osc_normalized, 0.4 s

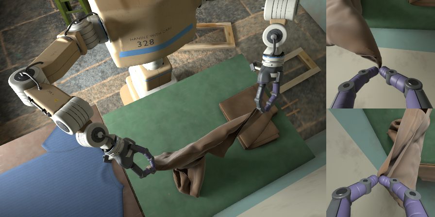R 571 -253 414, 55 47 -70, -82 44 -35, 0, tips 0 -12 145, 0 4 145. L 572 167 468, 67 -23 -71, 9 97 -23, 0, tips 0 6 147, 0 -11 148. Base. Camera 635 -254 1159, -29 15 -94, 44 90 1

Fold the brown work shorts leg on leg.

[0.001, 0.001, 0.223, 0.000, 0.000, 0.000, 1.00, 0.000, 0.000, 0.000, 0.000, 0.000, 0.000, 0.002, 0.000, 0.222, 0.000, 0.000, 0.000, 1.00, 0.000, 0.000, 0.000, 0.000, 0.000, 0.000, 0.000, 0.000, 0.000]
